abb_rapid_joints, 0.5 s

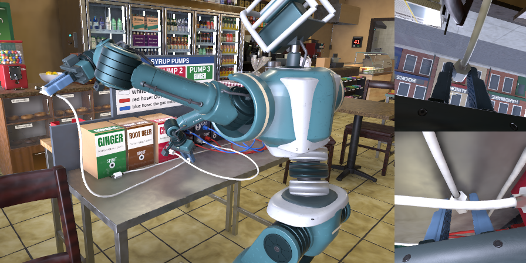R joints 81 -12 -120 42 -99 91 -40, 541 -55 817, 9 -56 -82, 99 15 0, 27. L joints 139 63 -129 97 -129 115 -78, 437 559 1199, 1 87 -49, -100 0 -2, 21. Torso joints 391. Base. Camera -461 844 1326, 70 -66 -27, -68 -73 2
T_ROB_R: MoveAbsJ [81.1,-12.3,-119.9,42.1,-98.5,91.0,-40.1], vmax, fine, tool0;
T_ROB_R: g_MoveTo 27.4;
T_ROB_L: MoveAbsJ [138.9,63.1,-128.9,97.1,-128.7,115.0,-78.3], vmax, fine, tool0;
T_ROB_L: g_MoveTo 21.4;
Set_torso [390.6];
Set_base [0.0,0.0,0.0];

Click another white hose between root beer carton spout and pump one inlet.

T_ROB_R: MoveAbsJ [81.8,-12.0,-119.6,43.2,-98.3,91.4,-39.7], vmax, fine, tool0;
T_ROB_R: g_MoveTo 0.4;
T_ROB_L: MoveAbsJ [138.8,63.2,-128.7,98.0,-128.5,115.0,-78.2], vmax, fine, tool0;
T_ROB_L: g_MoveTo 0.0;
Set_base [-0.1,0.0,0.0];
